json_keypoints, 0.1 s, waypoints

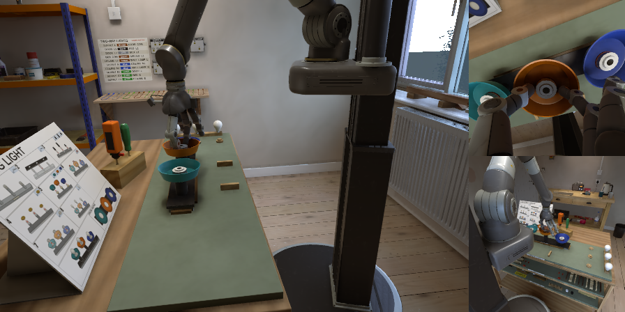R 515 163 155, 0 0 -100, -6 -100 0, 46, tips 0 -36 176, 30 113 167, 0 33 178, -30 112 167. Base. Camera 124 1091 476, 21 -91 -35, -98 -21 -3
{"arm": {"points": [514.6, 163.7, 274.5, 516.9, 196.3, 154.4, 513.0, 130.2, 154.7], "thumb": [0.0, -36.4, 176.4], "index": [30.3, 113.1, 166.7], "middle": [0.0, 33.1, 178.3], "ring": [-30.3, 112.2, 166.8]}, "base": [0.0, 0.0, 0.000]}

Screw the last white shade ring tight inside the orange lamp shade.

{"arm": {"points": [514.6, 163.5, 274.5, 500.3, 193.4, 154.4, 528.9, 132.8, 154.6], "thumb": [0.0, -36.6, 176.3], "index": [30.3, 122.4, 158.5], "middle": [0.0, 32.4, 178.2], "ring": [-30.3, 121.6, 159.3]}, "base": [0.9, 0.0, 0.000]}
